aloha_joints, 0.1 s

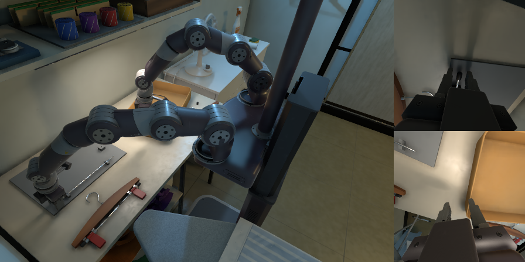R joints -36 45 15 81 0 39 1, 442 84 960, 1 0 -100, 57 -82 0, 44. L joints 41 79 0 56 9 39 43, 500 545 849, 15 1 -99, 99 1 15, 32. Torso joints 788. Base. Camera -137 708 1678, 33 -66 -67, -85 -51 8
[0.718, 1.382, -0.005, 0.969, 0.153, 0.678, 0.744, 0.34, -0.620, 0.781, 0.270, 1.407, -0.003, 0.675, 0.019, 0.47, 0.788, 0.000, 0.000, 0.000]

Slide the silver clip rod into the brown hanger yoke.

[0.719, 1.380, -0.004, 0.971, 0.153, 0.679, 0.744, 0.00, -0.620, 0.781, 0.270, 1.407, -0.003, 0.675, 0.019, 0.47, 0.788, 0.000, 0.000, 0.000]
